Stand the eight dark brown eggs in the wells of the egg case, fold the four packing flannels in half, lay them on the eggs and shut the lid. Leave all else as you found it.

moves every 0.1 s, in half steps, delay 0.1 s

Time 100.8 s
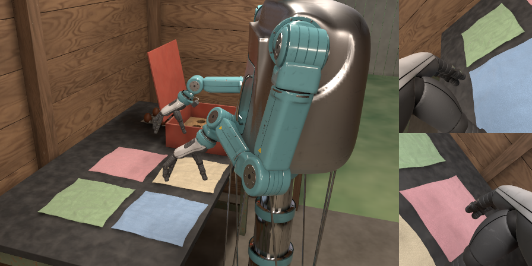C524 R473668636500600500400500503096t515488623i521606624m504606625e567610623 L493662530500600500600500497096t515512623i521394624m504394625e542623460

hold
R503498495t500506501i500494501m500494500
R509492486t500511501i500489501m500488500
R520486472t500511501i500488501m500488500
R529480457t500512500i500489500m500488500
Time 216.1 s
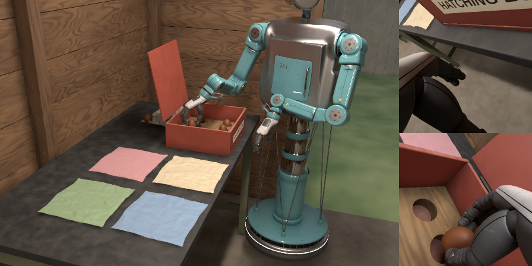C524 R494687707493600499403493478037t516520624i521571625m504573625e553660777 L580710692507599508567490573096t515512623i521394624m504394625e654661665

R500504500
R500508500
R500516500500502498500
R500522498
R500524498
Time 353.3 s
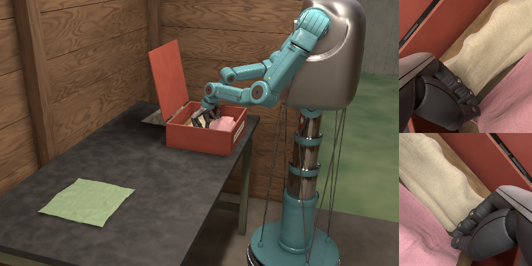C524 R524690735524597494406524523000t516538623i522548625m504545624e604623755 L508691686523597491590476464000t516465624i521453624m505457624e566625626

hold
L498500500
hold
hold
hold
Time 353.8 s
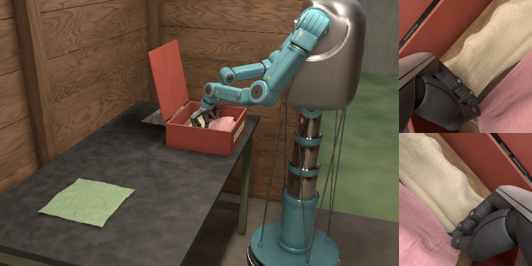C524 R523690735524597494406525523000t516538623i522548625m504545624e603623754 L507691686523597491590476464000t516465624i521453624m505457624e565625627

Rt503530486i496478488 Lt503469487m501507495
Rt501520492i498488494m500500498 Lt501479492i498511494m500499498
Rt499500499i500509501m500512501 Lt500497498i500490501m500488501
Rt499486501i500520501m500524503 Lt499512501i500480501m499477503
Rt500482501i501520500m500521502 Lt499515501i499480501m500480502
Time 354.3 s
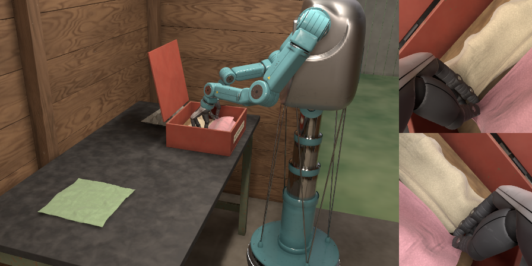C524 R523690735524597494406525523000t516539623i520553626m504551624e603623754 L507691686523597491590476464000t516462623i522448625m504450624e565625627

Ri500516499m500516500 Lt499515502i499483500m500485501
Rt500493500i500507499 Lt499506501i499493500m501492500
Rt500499500i500502500m500503500 Lt500501500m500495500
hold
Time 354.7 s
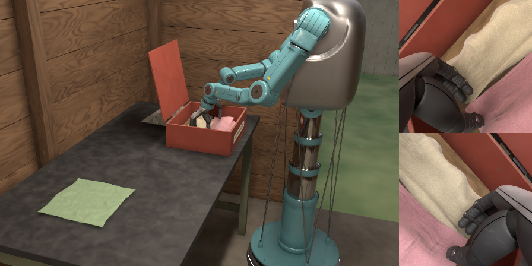C524 R523690735524597494406525523033t515523624i521571625m504571625e603623754 L507691686523597491590476464032t515477625i521429626m504431626e565625627

hold
Ri500499500
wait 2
R498500500
R498498502 L498498502
R496494501 L496494501
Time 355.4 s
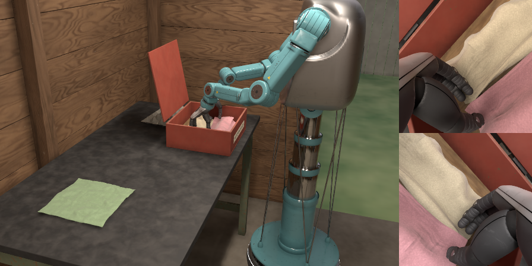C524 R523690735524597494406525523032t515523624i521570625m504571625e603623754 L507691686523597491590476464032t515476624i521430626m504429626e565625627

R495494503 L493494503
R493494503 L493494503
R493494503 L495492503
R494492501 L496492501
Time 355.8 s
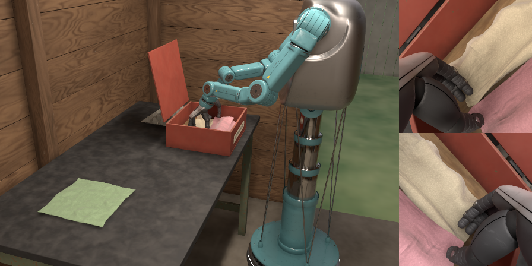C524 R522689735524597494406525523032t515523624i521570625m504571625e602623755 L506689687523597491590476464032t515476624i521430626m504429626e564624627

R496494501 L496494501
hold
hold
hold
R502492500500500502500t500494500i500506500m500506500 L500492500t500505500i500495500m500495500
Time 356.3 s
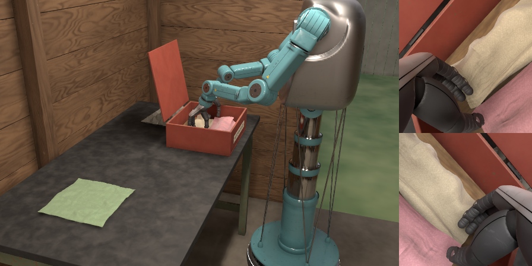C524 R521688735524597494406525523032t515523624i521570625m504571625e601622755 L505688687523597491590476464032t515476624i521430626m504429626e564624628

R504482501501500504500t500488500i500512500m500511500 L502482500502500502500t500511500i500490500m500490500
R506470501501500506500t500488500i500512500m500511500 L508468502503500507500t500513500i500488500m500488500e504502480
R510460500502502509500 L512458500502500509500e505504475
R515454497502502509500m500503500 L516452499502500509500
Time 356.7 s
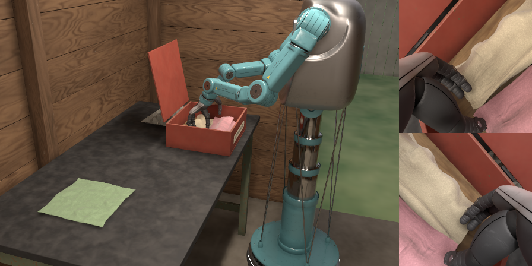C524 R522684735521598494405522523051t515514624i521580625m504580625e603623756 L506685687520598492591478464049t515485624i521421626m504421626e564624625

R522452494502500509500 L523452497502498509500
R528452492502500511500 L530452494504498509500
R533456487502500511500 L535454489504500509500
R536458483504500509500 L537456487504502509500
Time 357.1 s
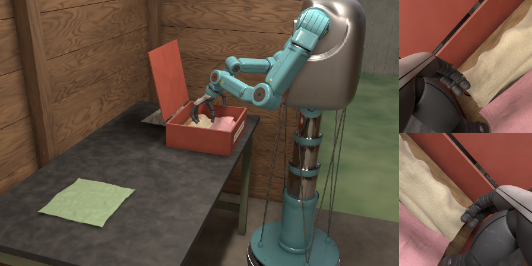C524 R526674735514599496404514524057t515511624i521583625m504583625e610625760 L510674687513599495592486464058t515490624i521417626m504417626e567626619

R538458483504500509500e529504516 L538458485502500509500
R538458485502500509500e529504516 L538458485502500509500
R538458485502500509500 L537458487504500509500
R536460485502500509500 L537460489505500507500
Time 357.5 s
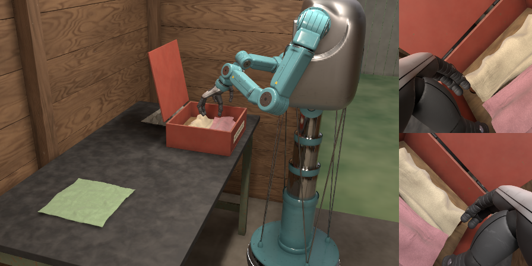C524 R534665731506600498403506524058t515511624i521583625m504583625e617626763 L518665684506600497593493464058t515490624i521417626m504417626e573628613

R531464486503500507500 L533464489503500507500
R522474490501500504500 L522474490
R515484495501500504500 L515484495500500502500
L506492499500500502500
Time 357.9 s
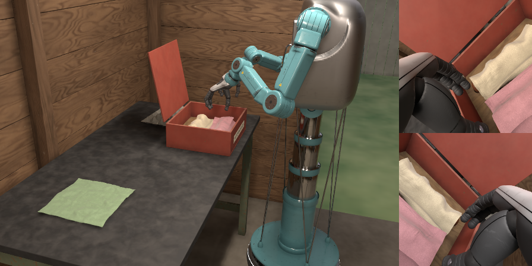C524 R540657729500600500403500524058t515511624i521583625m504583625e622627764 L525657681501600500593499464058t515490624i521417626m504417626e577629608

R502498498
hold
hold
hold
B500504500
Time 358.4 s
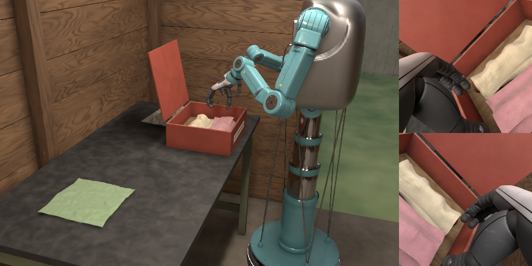C524 R541656728499600500403499524058t515511624i521583625m504583625e623627764 L526656681500600500593500464058t515490624i521417626m504417626e577629608

B501509500
B502515500
B502522500
R498500500 L498500498 B503528500
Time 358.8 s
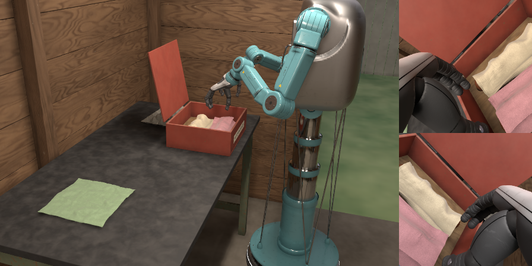C524 R540656725499600500403499524058t515511624i521583625m504583625e621627761 L524656678500600500593500464058t515490624i521417626m504417626e575629605

B503534499
B504539499
B504544500
B505548500
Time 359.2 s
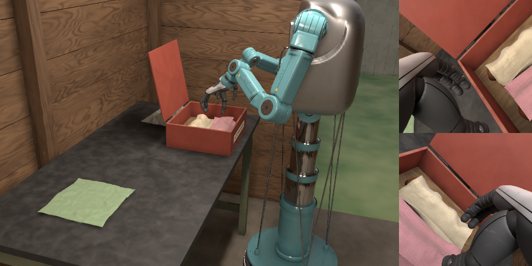C524 R534656712499600500403499524058t515511624i521583625m504583625e615627747 L519656665500600500593500463058t515490624i521417626m504417626e569629591

B506553499
B506557499
B506561500
B506564500
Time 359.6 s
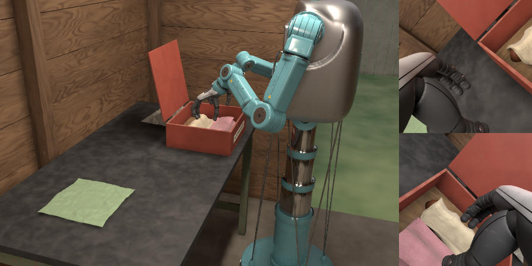C524 R524656690499600500403499525058t515511624i521583625m504583625e606627726 L509656643500600500593500463058t515490624i521417626m504417626e560629570

B506566499
B507568499
B507569499
B507570500
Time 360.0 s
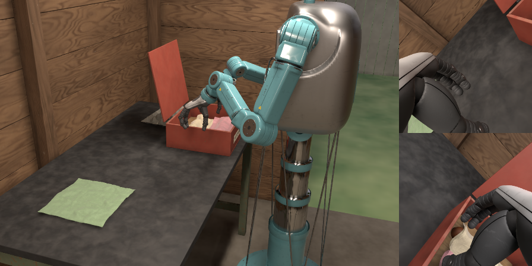C524 R513656663499600500403499525058t515511624i521583625m504583625e594627698 L497656616500600500593500463058t515490624i521417626m504417626e548629542

B507570500
B507570499
B507570499
B507568499
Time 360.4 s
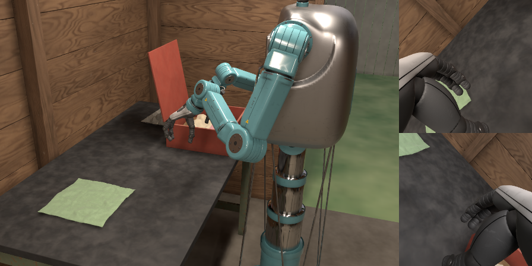C524 R500656634499600500403499525058t515511624i521583625m504583625e582627669 L484656587500600500593500463058t515490624i521417626m504417626e535629513

B507566500
B506563500
B506560499
B506557499
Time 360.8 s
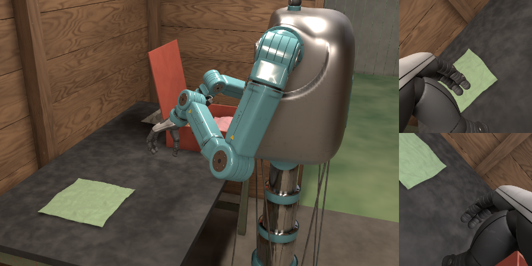C524 R488656607499600500403499525058t515511624i521583625m504583625e570627642 L472656559500600500593500463058t515490624i521417626m504417626e523629486

B505553500
B505549500
B504544499
B504539499
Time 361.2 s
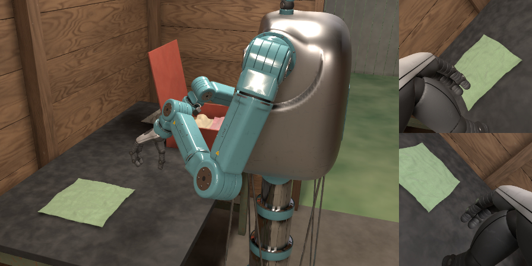C524 R478656584499600500403499525058t515511624i521583625m504583625e560627620 L462656537500600500593500463058t515490624i521417626m504417626e513629464

B503533500
B503527500
B502521500
B502516500
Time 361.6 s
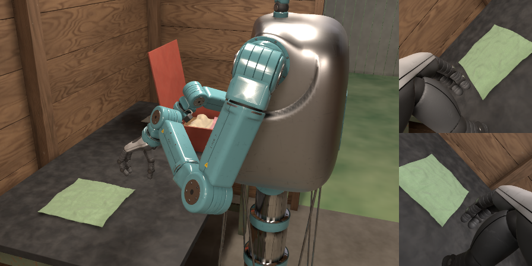C524 R472656570500600500403499525058t515511624i521583625m504583625e554627606 L456656523500600500593500463058t515490624i521417626m504417626e507629450

B501510500
hold
hold
R499500504 L499500504
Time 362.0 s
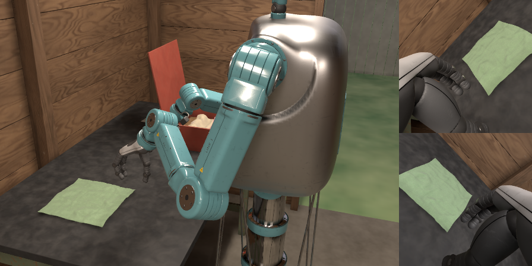C524 R470656566500600500403499525058t515511624i521583625m504583625e552627601 L454656519500600500593500463058t515490624i521417626m504417626e505629445

R489500504 L489500504
R476500507 L476500507
R456500517 L456500517
R437502526 L439502526
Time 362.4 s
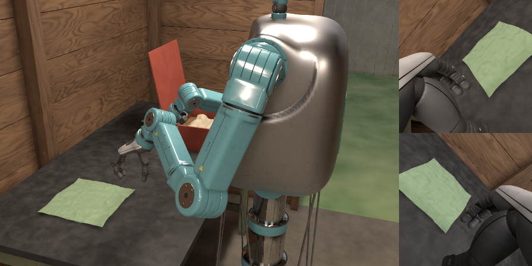C524 R468656567499600500403499525058t515511624i521583625m504583625e550627601 L452656520500600500593500463058t515490624i521417626m504417626e503629447

R426500532 L428500532
R422500533 L422500531
R420500532 L420500532502500502500
R420502532 L422500533e453472539
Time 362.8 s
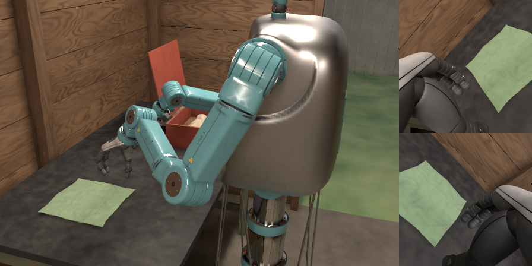C524 R453656573500600500403500525058t515511624i521583625m504583625e540624601 L437656526500600499593499462058t515490624i521417626m504417626e495626455

R420500532500498502500 L422502533e444462533
R422500533 L422502531e444458533
R424500531 L424500529e455460540
R431500528 L431500527
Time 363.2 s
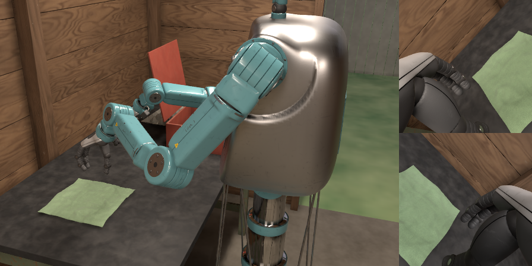C524 R435657580500600500403500524058t515511624i521583625m504583625e528618599 L420657533500600500593500463058t515490624i521417626m504417626e483618464

R449500520 L450500522502500502500
R469500514 L469500514
R487500505 L487498505
R496500501 L496498501
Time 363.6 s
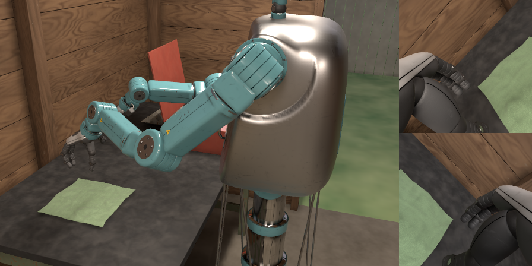C524 R424657585500600500403500524058t515511624i521583625m504583625e519611596 L409657538499600500593501463058t515490624i521417626m504417626e478612472

R500500500
hold
hold
R500508500e500506500 L500508500e504510503
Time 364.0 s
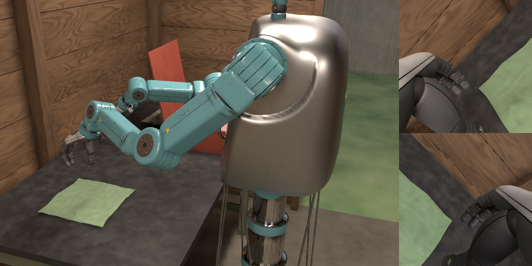C524 R423657585499600500403499524058t515511624i521583625m504583625e518611596 L408657538499600500593501463058t515490624i521417626m504417626e477611472

R500520500e499522494 L500520500e507526508
R500534500e500542490 L500536500e509542508
R500546500e500552488 L500546500e507550508
R500554500e500554488 L500554502e508554510
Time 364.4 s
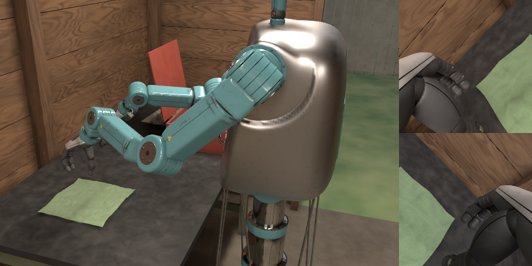C524 R423662585499600500403499524058t515511624i521583625m504583625e519616595 L408662538499600500593501463058t515490624i521417626m504417626e479616473

R500548500e500550492 L500548500500500500500e507552508
R500544500e499548494 L502542500e503548505
R500540500e499546494 L500538500e501546504
R500538500e499546496 L500538500e501546504
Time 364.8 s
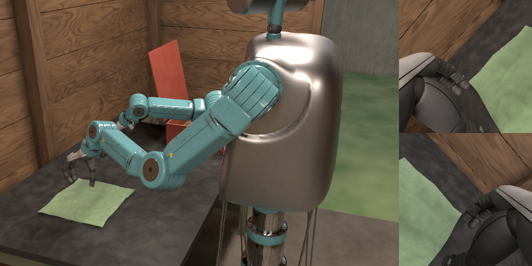C524 R423673585499600500403499524058t515511624i521583625m504583625e519627593 L408673538499600500593501462058t515490624i521417626m504417626e480627474

R500538500e498546498 L500540500e501546504
R500540500e499546496 L500540500e501548504
R500540500e499546496 L500540500e501548504
R500538500e496546497 L500538500e502548502
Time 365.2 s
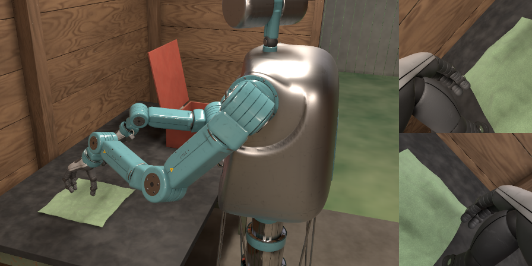C524 R423681585499600500403499524058t515511624i521583625m504583625e519637592 L408681538499600500593501463058t515490624i521417626m504417626e481637475

R500540500e499548496 L500540500e501548504
R500540500e499548494 L500540500e503548505
R500536500e499548494 L500536500e503548505
R500528500e497548495 L500530500e501548504
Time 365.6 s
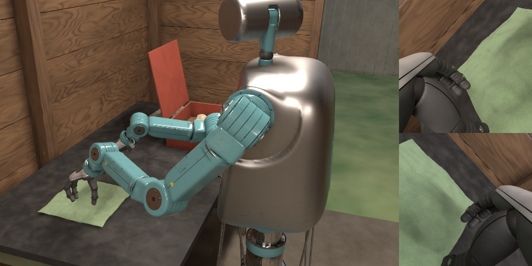C524 R423690585499600500403499524058t515511624i521583625m504583625e519647591 L408690538499600500593501463058t515490624i521417626m504417626e481648476

R500518500e497542495 L500520500e503542507
Re497522493 L500506500e503522507
hold
hold
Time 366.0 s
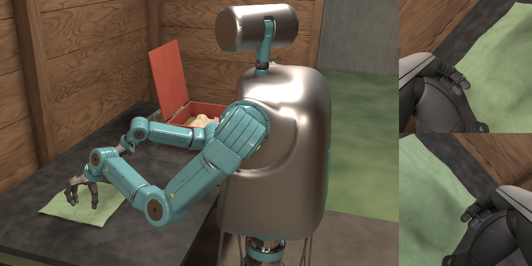C524 R423693585499600500403499524058t515511624i521583625m504583625e519656590 L408693538499600500593501463058t515490624i521417626m504417626e482656477

hold
hold
R491506502 L491506502
R481508504e482484508 L482508507e481486502
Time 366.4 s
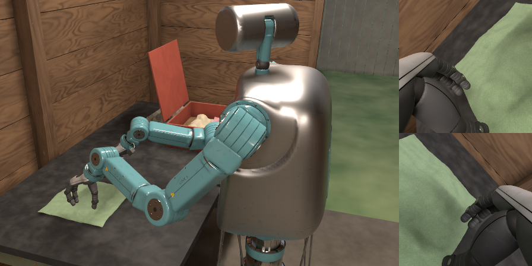C524 R423693585499600500403499524058t515511624i521583625m504583625e519655590 L408693538499600500593501463058t515490624i521417626m504417626e482656477

R465512509e469470512 L465514511e468472506
R454520515e458462504 L450518512e464464517
R450524514 L450522512
R457526511500500500500 L459526512
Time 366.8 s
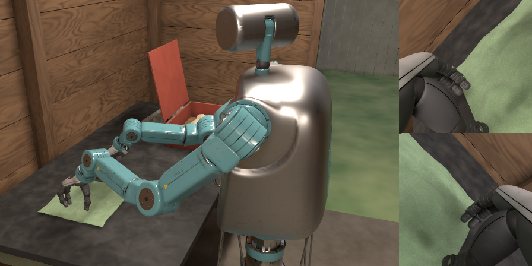C524 R415696587500600500403500524058t515511624i521583625m504583625e513650591 L400696540499600500593501463058t515490624i521417626m504417626e476650479

R472526506 L474528509
R487528503 L487528503
R498524502500500500500 L496522501e491490502
R500514500 L498514502e493494496
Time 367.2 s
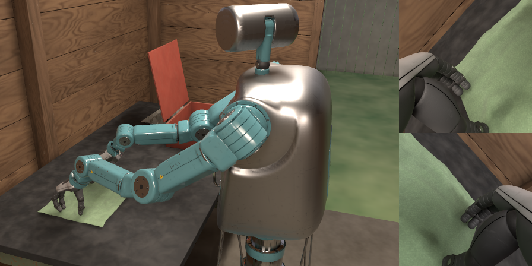C524 R410702589500600500403500524058t515511624i521583625m504583625e506643588 L395702542499600500593501463058t515490624i521417626m504417626e472644485

R500506500 L498508500e496498497
L500504500e500500498
Le500500498
hold
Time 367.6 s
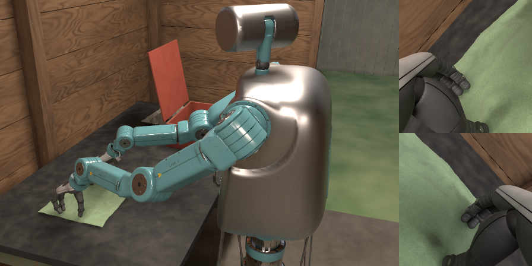C524 R410703589500600500403500524058t515511624i521583625m504583625e505643588 L395703542499600500593501463058t515490624i521417626m504417626e471643484

R500502500
L500502500
R500504500 L500504500
R500508500 L500506500
R500510500 L500508500
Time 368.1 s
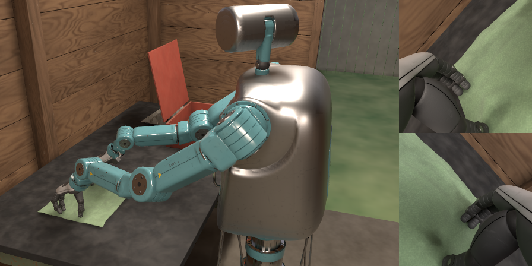C524 R410704589500600500403500524058t515511624i521583625m504583625e505643588 L395704542499600500593501463058t515490624i521417626m504417626e471643484

R498510498e497492504 L500510498
R500510498e497492505 L502510498
R500510502e499494506 L502510500
R502510502500500500500e499498504
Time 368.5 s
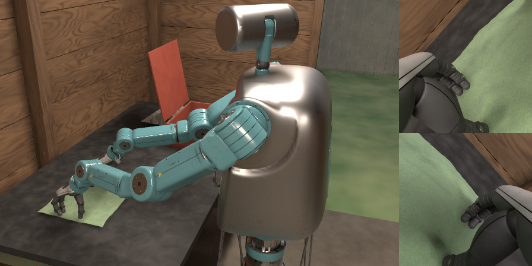C524 R410706588500600500403500524057t515510624i521583625m504583625e504642588 L395705542499600500593501463058t515490624i521417626m504416625e471643485

hold
Rm501502500
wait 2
Rt500506500i500495500m500496500 Lt500494500i500504500m501505500
hold
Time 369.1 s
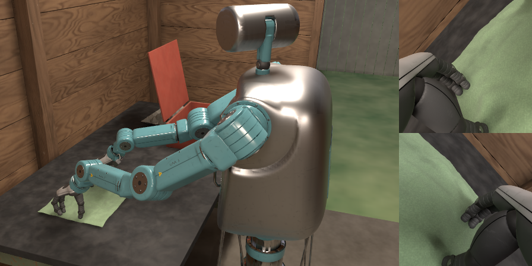C524 R410706589499600500403499524058t516510624i521583625m504583625e504642589 L395705542499600500593501463058t515490624i521417626m504416625e471643485

Ri500495500 Li500504500m500505500
Rt500501500i500495500m500496500 Li500505500m500505500
Ri500495500m500496500 Lt501495500i500505500m500505500
Ri500495500m500496500 Lt501500500i500505500m500505500
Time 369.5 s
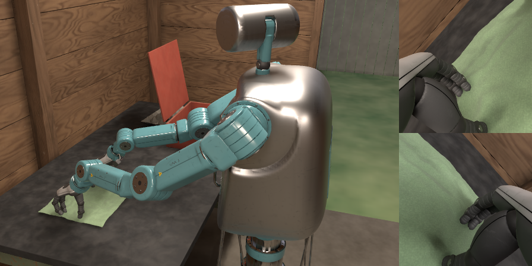C524 R410706589499600500403499524054t515510624i521578625m504580625e504642589 L395705542499600500593501463052t514488624i521422626m504420625e471643485

Ri500495500m500496500 Li500506500m500505500
Ri500495500m500496500 Li500506500m500506500
Ri500494499m500496500 Li500507500
R504510501m500495500 L502510498500500498500i500508499m500506499
Ri500494500 Li500508499m500506500
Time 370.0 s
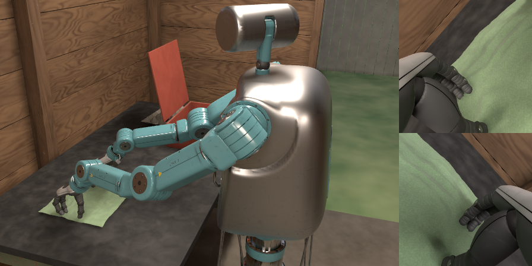C524 R409706589499600500403499524052t515509624i521575626m504576625e504642589 L394705542498600501593502462047t514489624i521427626m504426626e471643485

Ri500496500m500495500 Li500503499m500505500
Ri500496500m499500500 Lm500505500
Ri500495500m500501500 Lm500506500
Ri500496500 Lt501498500m500501500
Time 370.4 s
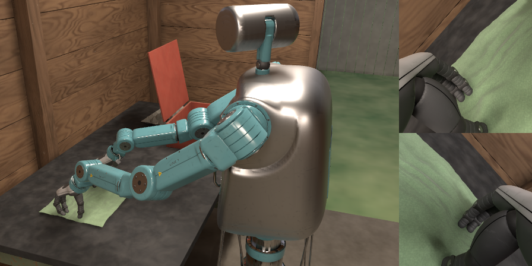C524 R409706589499600500403499524048t515509624i521569625m504574625e504642589 L394705542499600501593502462043t514489624i521431625m504431626e471643485

Ri500496500 Lt501485499i500508498m500504498
Ri500495500 Lt502472495i500517495m500508496
Ri500494500 Lt504463491i500522493m500512496
Rt500508500i500495499m500498500 L498508498t504465490i499517494m500510497
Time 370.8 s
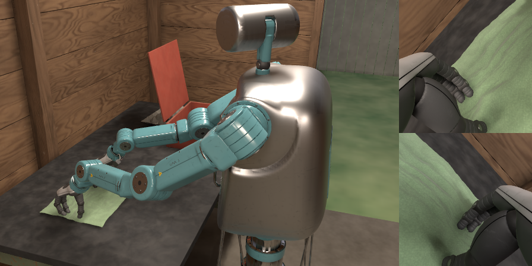C524 R410706588499600500403499524047t515510624i521567626m504575625e504642589 L395706542499600501593501462032t514484624i521438623m504435624e471643485

Rt501522498i500487496m500493499 Lt502479493i499511497m501509498
Rt502534493i499480492m500489497 Lt502485495i499511497m501508499
Rt503537491i499479492m500488497 Lt502484494i500513496m500507499
Rt503530490i499485494m500489497 Lt502481492i500515495m500507499
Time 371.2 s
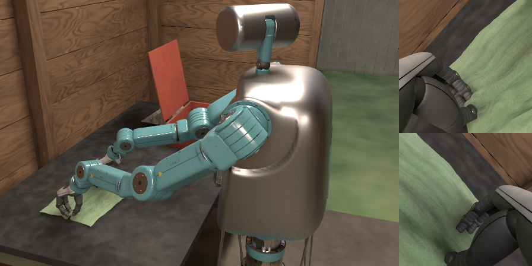C524 R410706588499600500403499524025t515522624i521555622m504569624e504642589 L395706542499600501593501462000t516462621i520448622m505447621e471643485

Rt502518493i499487495m500491498 Lt502479491i499516494m500508498
Rt501518494i499486495m500493499 Lt502479491i496516494m500507499
Rt502519493i501484494m500495499 Lt503479491i494515494m500508498
Rt503521492i502482494m500495500 Lt504478490i497518492m501508498
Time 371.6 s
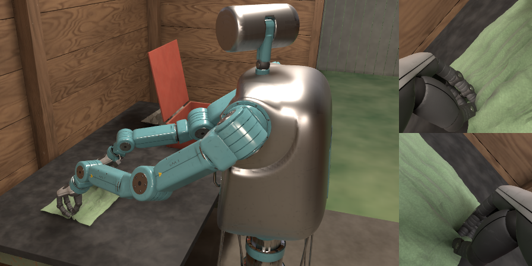C524 R410706588499600500403499524003t515536621i517551622m504557621e504642588 L395706542499600501593501462000t515460621i522450623m504451622e471643485

Rt503522490i501480492m500495499 Lt504476489i497519491m501508497
Rt502524490i499479491m500495500 Lt504475489m501509497
Rt502526489i498478490m500494499 Li497520490
Ri498478490m501494499 Lt505474488m501509496
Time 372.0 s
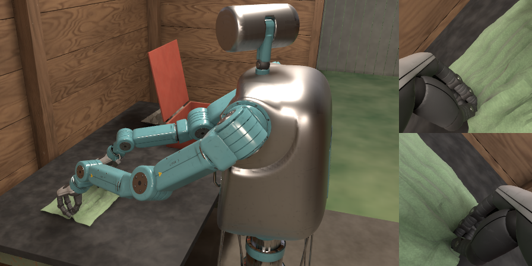C524 R409706588499600500403499524001t517536622i521550624m504554622e504642589 L395706542499600501593502462000t514461622i521452624m504453623e471643485

Rt502528488i497477489m501493498 Lt505473488i497521490m501510496
Ri497476488 Lt505472487
Rt503530487i497476487m500493497 Li497521489m501511495
Rm500493497 Lt505470486i497520489
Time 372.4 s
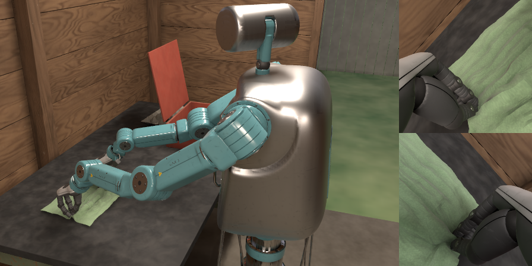C524 R409705588499600500403499524000t516535623i521548625m505551622e504642589 L395705542499600501593502462000t514461623i521455624m505454624e471643485

Rt503531486
hold
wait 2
R505510503 L501508494
R505508503 L501506494
